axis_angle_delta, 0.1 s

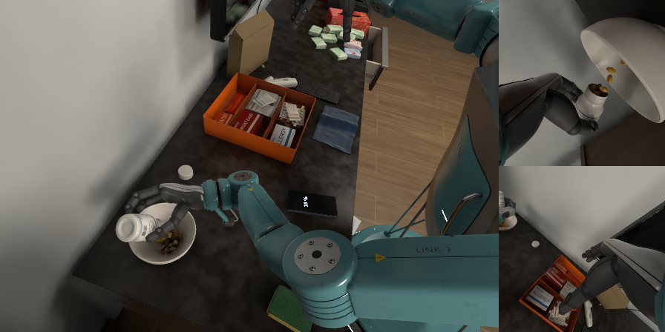R 530 -202 410, 0 0 -100, 100 0 0, 96, tips 15 -12 123, 21 106 124, 4 106 125. L 752 242 142, 39 91 -10, -92 40 1, 46, tips 16 -13 124, 21 -73 125, 4 -74 125. Camera 524 443 679, 10 -62 -77, -95 -30 12

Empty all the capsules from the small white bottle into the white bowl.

right position: 0.0 0.0 0.0
left position: -1.1 -0.5 0.2; rotation: 0.74 -0.62 -0.26 7.9; gripper: 3.1; thumb: 0.0 -1.4 -0.2; index: 0.0 0.9 -0.2; middle: 0.0 0.5 -0.1
